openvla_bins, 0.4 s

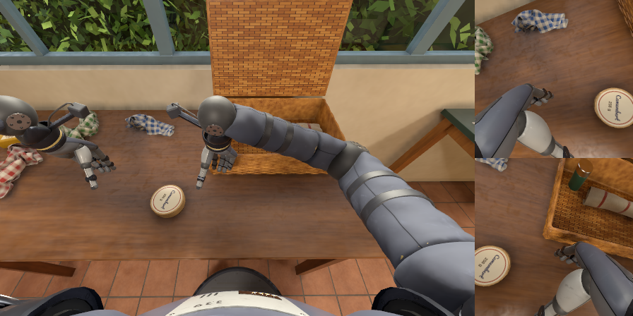R -81 48 515, -29 86 41, 26 -34 90, 96, tips 15 -13 123, 21 106 124, 4 107 125, -13 107 122, -27 102 104. L -381 49 512, 30 86 41, 27 34 -90, 96, tips 15 12 123, 22 -105 125, 4 -106 125, -12 -107 121, -28 -104 102. Base. Head 0 52. Camera 595, 0 -62 -79

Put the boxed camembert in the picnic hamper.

111 132 127 116 130 183 255 128 128 128 128 128 128 128 128 128 128 128 128 128 128 128 145 132 126 115 127 73 255 128 128 128 128 128 128 128 128 128 128 128 128 128 128 128 128 128 128 128 128
